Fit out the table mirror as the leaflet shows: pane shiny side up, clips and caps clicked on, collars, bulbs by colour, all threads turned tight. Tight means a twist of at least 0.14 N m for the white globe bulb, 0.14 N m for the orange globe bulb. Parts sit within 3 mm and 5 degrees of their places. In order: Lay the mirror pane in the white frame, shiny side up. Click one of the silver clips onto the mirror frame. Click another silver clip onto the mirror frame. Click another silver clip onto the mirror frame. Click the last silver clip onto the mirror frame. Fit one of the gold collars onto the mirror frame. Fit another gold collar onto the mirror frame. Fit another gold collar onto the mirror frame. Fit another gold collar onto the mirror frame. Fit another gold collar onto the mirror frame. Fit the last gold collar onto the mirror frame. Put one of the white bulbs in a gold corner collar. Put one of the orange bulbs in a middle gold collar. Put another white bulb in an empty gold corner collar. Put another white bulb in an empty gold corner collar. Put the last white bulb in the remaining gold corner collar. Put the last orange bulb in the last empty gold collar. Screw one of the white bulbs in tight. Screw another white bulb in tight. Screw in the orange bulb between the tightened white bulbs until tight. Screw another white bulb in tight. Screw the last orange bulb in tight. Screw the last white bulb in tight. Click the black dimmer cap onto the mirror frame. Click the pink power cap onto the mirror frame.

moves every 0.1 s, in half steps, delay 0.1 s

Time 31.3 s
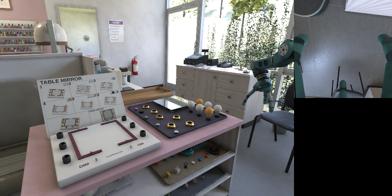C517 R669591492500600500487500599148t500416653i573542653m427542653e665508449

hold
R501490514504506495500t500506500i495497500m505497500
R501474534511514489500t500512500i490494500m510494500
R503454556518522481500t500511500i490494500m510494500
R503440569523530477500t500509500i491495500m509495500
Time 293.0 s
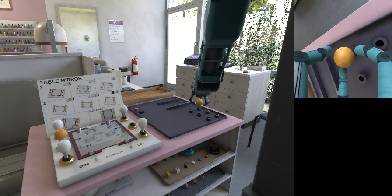C517 R584590512518582554459556428052t500467652i530517652m470517652e555531407

Rt500504500i496498500m504498500
R500500500t500504500i496498500m504498500
Rt500504500i496498500m504498500
Rt500504500i497498500m504498500
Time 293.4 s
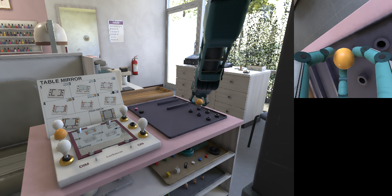C517 R584591513518582554459556428042t500472652i526515652m474515652e555531408

Rt500504500i496498500m504498500
Rt500499500i500500501m501500500
Rt500504498i494496497m507496497
Rt500510496i488493494m513493494
Rt500513495i483490492m517490492
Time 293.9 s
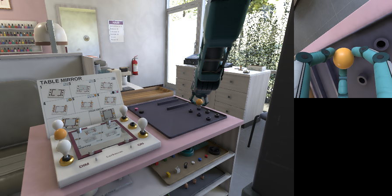C517 R584591513518582554459556428039t500473652i524514652m476514652e555531407

R500496500m516491493
R500478500
R500458500
R487446490500498500500
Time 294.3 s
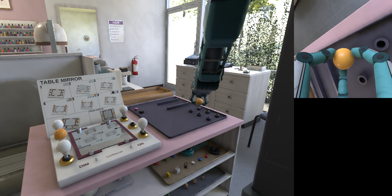C517 R584589513518582554459556429037t500474652i524514652m477514652e555531407

R466442475500494500500
R437454458500488500500
R419474445500486500500
R410490440500484500500
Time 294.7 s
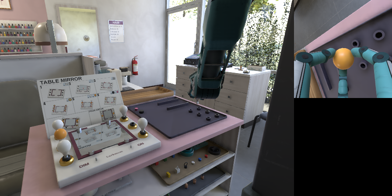C517 R575578507515582556462557427037t500474652i524514652m477514652e550540394

R408496439500484500500
R410496440500484500500
R411496438500486500500
R408494439500484500500
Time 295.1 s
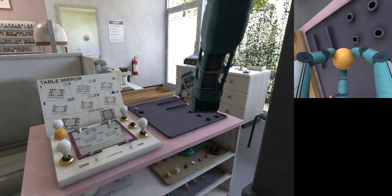C517 R559577496509582557470557423037t500474652i524514652m477514652e546545384

R408494439500484500500
R408496439500484500500
R408496439500484500500
R408496439500484500500
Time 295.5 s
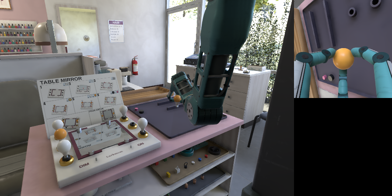C517 R537575481503581558480557421037t500474652i524514652m477514652e542550368

R411494438499484502500
R411494438501484503500
R410496440502484501500
R410496440500484500500
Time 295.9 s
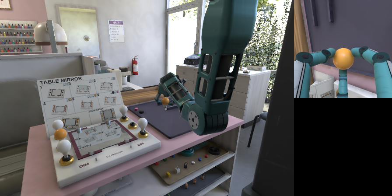C517 R519574469496581559488558419037t500474652i524514652m477514652e542551359

R410494440500484500500
R408496439499484502500
R408496439499484502500
R410494440500484500500
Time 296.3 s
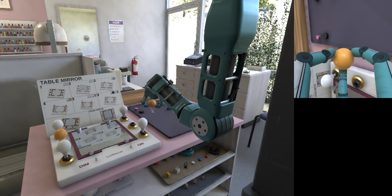C517 R500573456490581558497558419037t500474652i524514652m477514652e543551356

R412494441500484500500
R422496447499486502500
R438496459499490502500
R461498475500494500500
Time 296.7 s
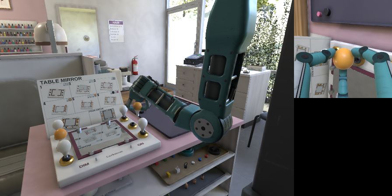C517 R483572444484581557505558419037t500474652i524514652m477514652e542551356

hold
R497500498
hold
R500500500499498502500
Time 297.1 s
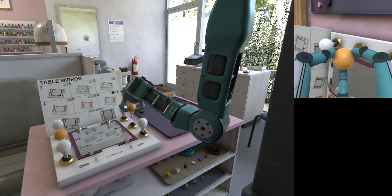C517 R480572442483581557507558419037t500474652i524514652m477514652e541551356

hold
hold
hold
R501512498
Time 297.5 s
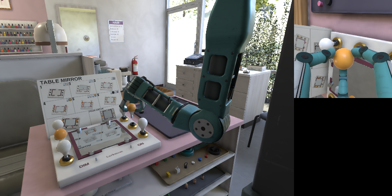C517 R479572442482581556507558419037t500474652i524514652m477514652e541551356

R501524498
R502530497
R502530497
R501528498
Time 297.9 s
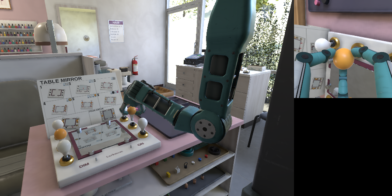C517 R480576442482581556507558419037t500474652i524514652m477514652e542551355

R500524500
R500518500
R500516500
R500514500
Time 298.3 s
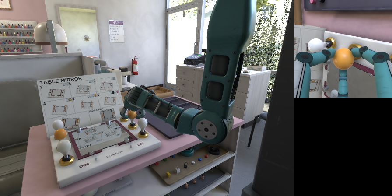C517 R480581442482581556507558419037t500474652i524514652m477514652e543551354

R500512500
hold
Ri486491494
hold
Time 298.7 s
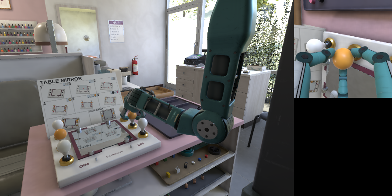C517 R480582442482580557507559419037t500474652i523513651m477513652e543551355

hold
R499506497498502499500t500506498i493495497m508495497
Rt500499500i499500500m501500500
Ri501500500m499500500
R501504498t500499500i501501500m498501500
R500502500500502500500t500499500i502501500m498501500
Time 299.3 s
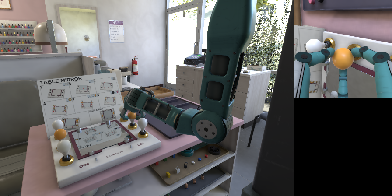C517 R480582442483581557507558419040t500471652i524514652m476514652e543551355

R501496498t500498500i502501500m497502500
R505478484t500491499i508504500m493504500
R509454473497500498500t500485500i512507501m488507501
R501438487484496495500i511507501m489507501
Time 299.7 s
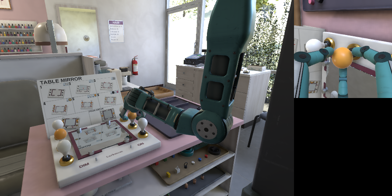C517 R480581441484581557506558419047t500468652i527516652m473516652e543551354

R487434513470490492500
R470442547455484485500m496502500
R457454572446480482500i502501500
R453470586442478480500
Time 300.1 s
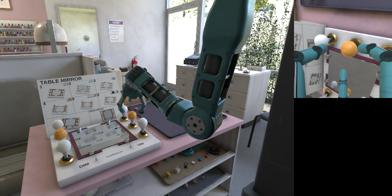C517 R477568443486593535516537408072t500455652i538522653m462522653e528548370

R457486584443478478500
R463498571452480479500
R470504559462484482500
R472512551465486484500
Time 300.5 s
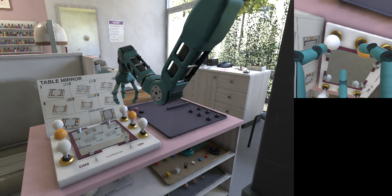C517 R469566458499600497533498405073t500455652i539522653m461522653e511531397

R474514545470488487500
R477514540477490488500
R486510524486494492500
hold
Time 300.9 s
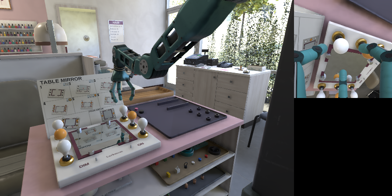C517 R464568467510597477539475411073t500455652i539522653m461522653e503512411

hold
R501500498
hold
Rt500502500i498499500m502499500
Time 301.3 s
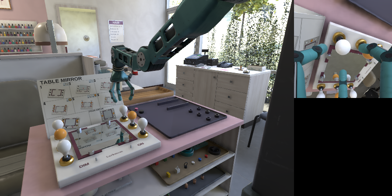C517 R464568467511597477539474412073t500455652i539522653m461522653e503512411

R501516498t500505500i496497500m505497500
R502532492
R504542489t500505500i496497500m505497500
R504542489t500505500i495497500m505497500
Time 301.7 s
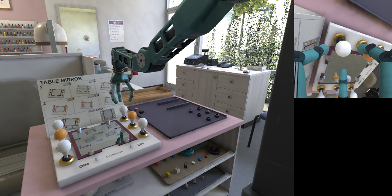C517 R465573466511597476539474412065t500459653i535520653m465520653e504514410

R505538491t500505500m505497500
R504532493t500505500i495497500m505497500
R503524495t500505500i495497500m505497500
R501518494t500505500m505497500
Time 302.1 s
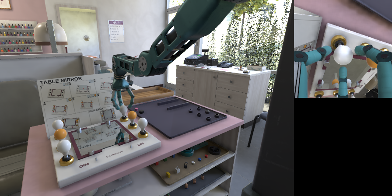C517 R466580464511597476539474412052t500465653i530517653m471517653e505517409

R500512496t500505500i495497500m505497500
R501506498500502500500t500505500i495497500m505497500
Rt500505500m505497500
Rt500505500i500500499m501500500
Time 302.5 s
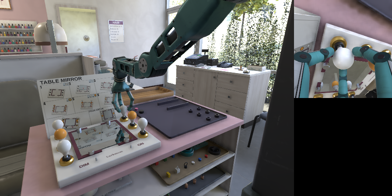C517 R466582464511597476538474411042t500471652i526515653m475514653e505517408

R499500502500504500500t500502499i496498498m505497498
R500500500500510500500t500507497i489494496m511493495
R502500501500526500500t500511495i483490493m518490491
R502502501500546500500t500512495i482490492m519489491
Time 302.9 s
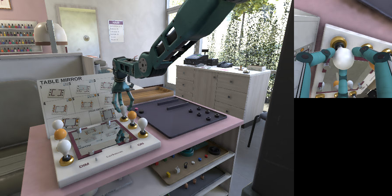C517 R466582464509597476534474409039t500473652i525514652m476514653e505517408

R504502500500574500500
R504502500500600500500
R505502499500616500500
R505500499500620500500i483491493
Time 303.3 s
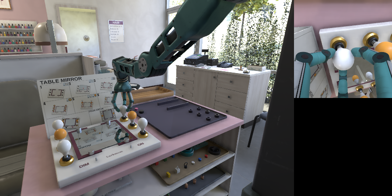C517 R466583464494597475479474406037t500474652i524514652m477513652e504516409

R504500498500620500500
R504502498498620499500
R503500495498620499500
R503500495500618500500
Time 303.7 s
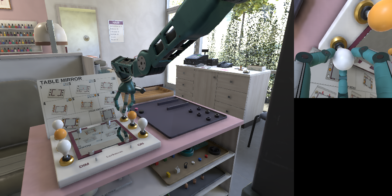C517 R466583464477597488416474453037t500474652i524514652m477513652e503514410

R501502494500618500500
R500500496497618501500
R499500495497620501500
R499500495500618500500
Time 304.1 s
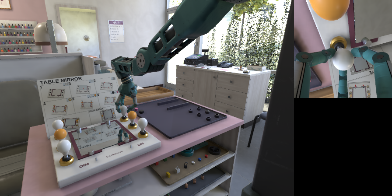C517 R466583463475597509409474532037t500474652i524514652m477513653e503512411

R498500496500618500500
R496502495499618502500
R495500497499618502500
R497500498499618502500i483492493m518491492
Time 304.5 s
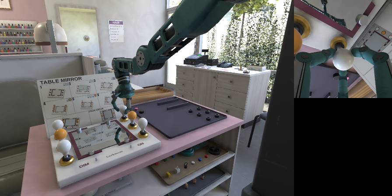C517 R466583463490596524463474589037t500474652i524514652m477513653e503512412

R496500500500620500500i483492493m518491492
R495502501500620500500i483492493m519490491
R495500501502620501500i483492493m519490491
R496500502502620501500i483492493m519490491
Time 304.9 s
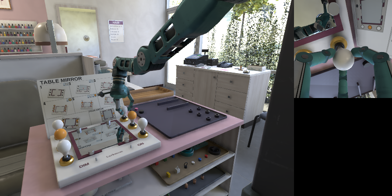C517 R466583463510597524532474591037t500474652i524514652m477513653e504512412

R496500502502620501500i483492493m519491491
R497498505502618501500i482492493m519491491
R498498503502600501500i482492493m519491491
R498496503502576501500i482492493m519491491
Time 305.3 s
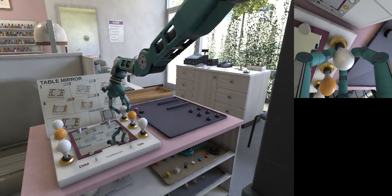C517 R466583463525597506592474528037t500474652i524514652m477513653e505515410

R499496502503544502500i482492493m519491491
R499496502503520499500i482492493m519491491
R497496501503504499500i482492493m519491491
Ri482492493m519491491
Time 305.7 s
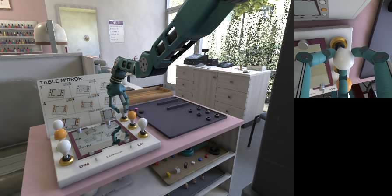C517 R466583463526597499597474501037t500474652i524514652m477513652e505516410

Rt500509497i485493494m516492493
Rt500504499i493497498m507497498
Rt500499500i500500501m499500500
R500496500503496499500t500499500i501500500
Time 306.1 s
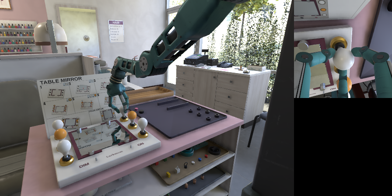C517 R466583463526597500597474502039t500474652i525514652m476514653e505516410

R500498500503490499500t500498500i501501500m499501500
R500498500501474498500t500498500i501501499m499501500
R500498500500454500500t500496500i503502499m496502500
R501498498500424500500t500495500i504502499m495503499
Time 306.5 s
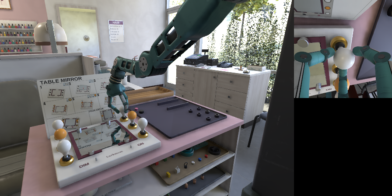C517 R465582463525597505595474518045t500470652i528516652m474515653e505516410

R504500498500398500500
R504500498500384500500t500497500i501501500
R504500498500382500500
R504500498500382500500
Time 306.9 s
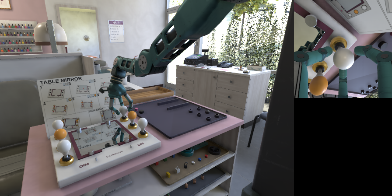C517 R466583463515596522555474579053t500466652i531518652m470517652e505514411

R503500499498382499500
R504498500498380499500
R504498500500380500500
R504500500500382500500
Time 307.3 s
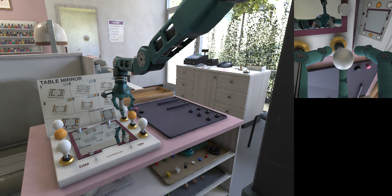C517 R466582463493596525478474594053t500466652i530518652m470517652e504512412

R502500501501380498500
R502500501501380498500
R501500503500380500500
R501500503498382499500
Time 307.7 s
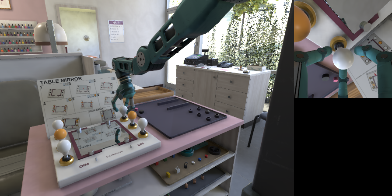C517 R466583463476596512415473546053t500466652i530518652m470517652e503512411

R500498504501382498500
R498500503501380498500
R499500502500380500500
R499500502500380500500
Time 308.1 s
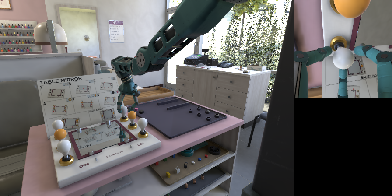C517 R466583464475597493406474477053t500466652i530518652m470517652e503513411

R499502502502382501500
R496500502503382499500
R496500502500380500500
R495500501500382500500
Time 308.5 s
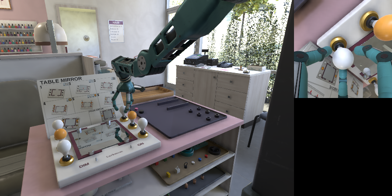C517 R466582464491596475465474410053t500466652i530518652m470517652e504515409

R497500501502384501500
R497500501502400501500
R498500499502424501500
R500500500500456500500
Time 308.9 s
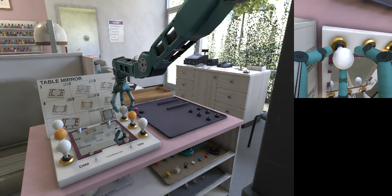C517 R466582464509597476531474409053t500466652i530518652m470517652e505517408

R500502500500482500500
hold
R500500500
Rt500501500i499500500m501500500
Rt500504500i496498500m504498500
